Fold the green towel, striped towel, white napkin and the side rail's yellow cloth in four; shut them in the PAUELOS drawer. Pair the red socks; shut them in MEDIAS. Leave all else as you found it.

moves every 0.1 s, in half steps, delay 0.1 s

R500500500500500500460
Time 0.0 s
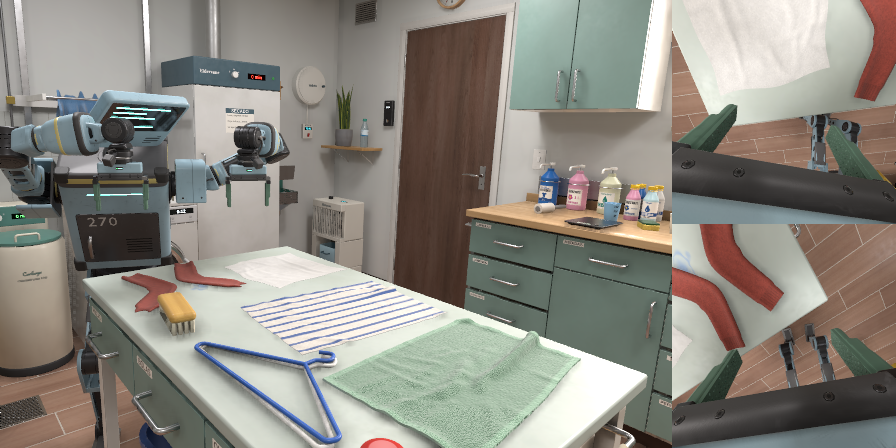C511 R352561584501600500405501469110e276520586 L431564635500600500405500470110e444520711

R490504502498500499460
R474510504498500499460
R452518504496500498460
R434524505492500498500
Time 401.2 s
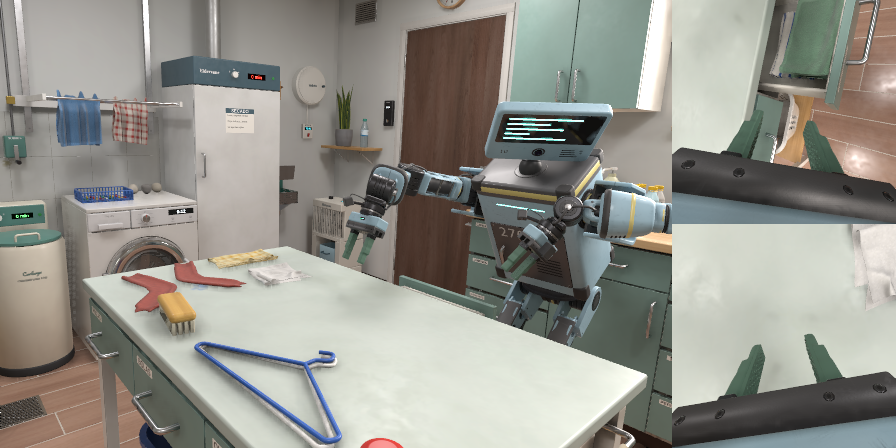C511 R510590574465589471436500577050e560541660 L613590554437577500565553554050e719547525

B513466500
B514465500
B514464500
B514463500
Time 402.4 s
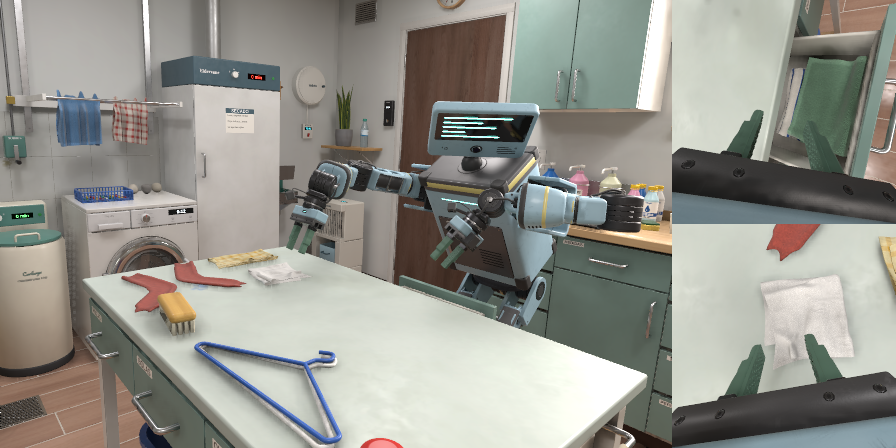C511 R470591597466589471436501577050e519541683 L572590577437578500565553554050e678547547

B505485500
B504489500
B502494500
hold
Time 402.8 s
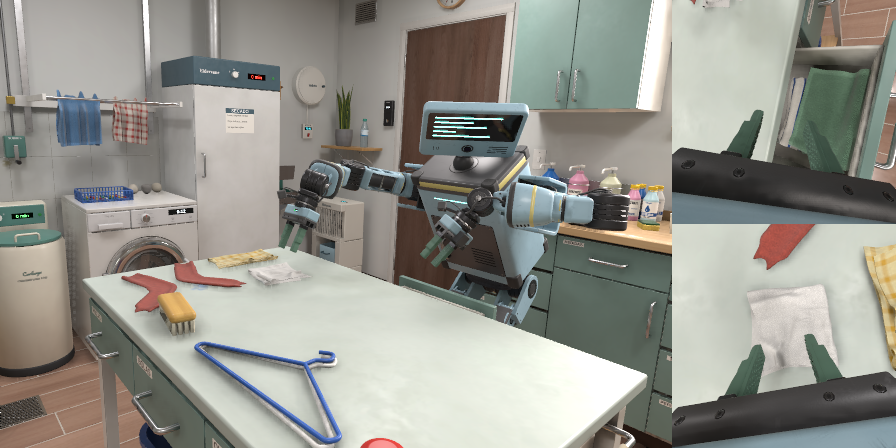C511 R465590599466589471436501577050e515541685 L568590579437578500565553554050e674547550

hold
hold
hold
hold
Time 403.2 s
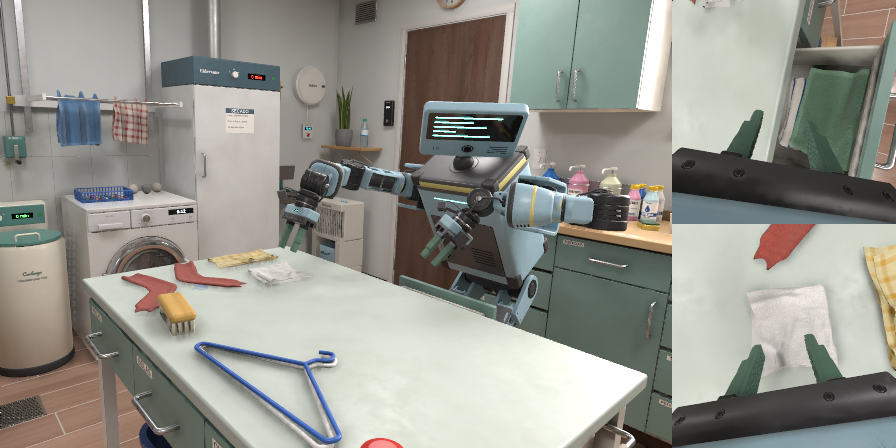C511 R466590599465589471436500577050e515541686 L568590579437578500565553554050e674547550

R498506499
R497510497
R494518495
R491522496
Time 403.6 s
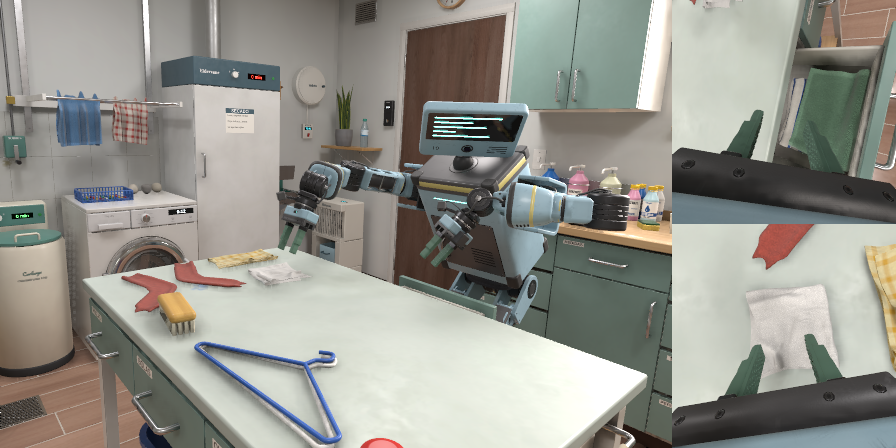C511 R465592599466589471436500577050e515542685 L568590579437578500565553554050e674547550

R491524496
R492524494
R492526494
R492524494
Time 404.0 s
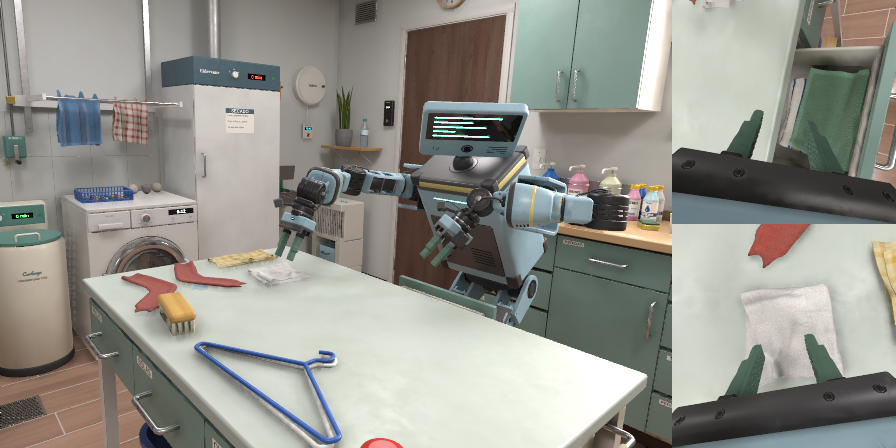C511 R463598598466589471436500577050e516546682 L568590579437578500565553554050e674547550

R493526497
R494524495
R494526495
R494524495
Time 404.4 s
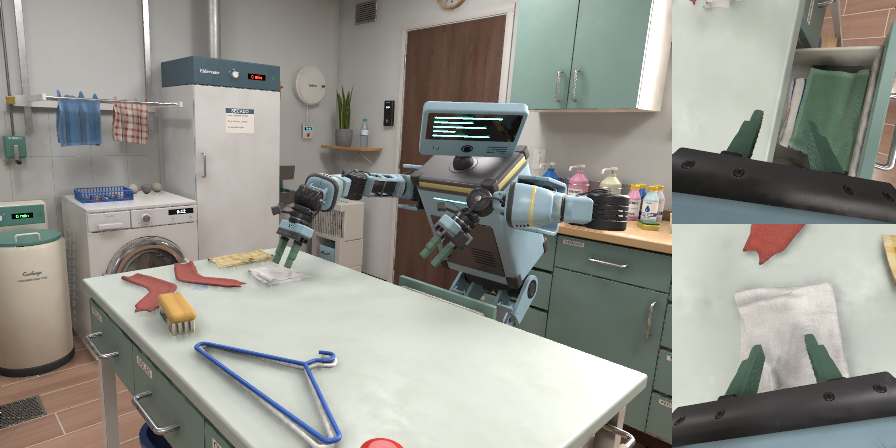C511 R462603597466589471436500577050e517549680 L568590579437578500565553554050e674547550

R493520497
R496514498
R498508499
hold
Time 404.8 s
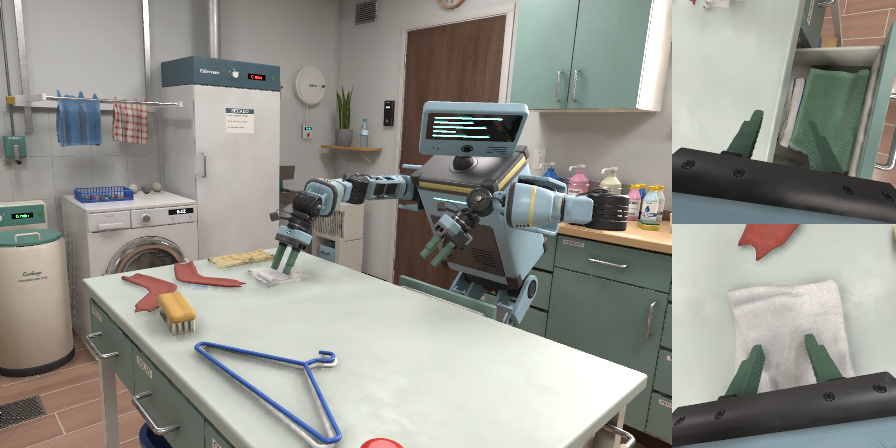C511 R460607596466589471436500577050e519553678 L568590579437578500565553554050e674547550

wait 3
R500500500
hold
R500502500
R500504500
R498504499
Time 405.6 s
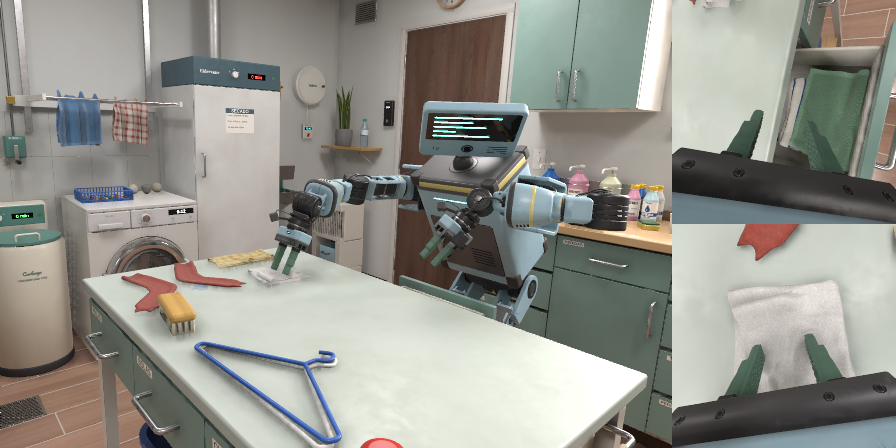C511 R460607596465589471436500577050e519553678 L568590579437578500565553554050e674547550

R498504499
R501504498
R501504498
R500504500
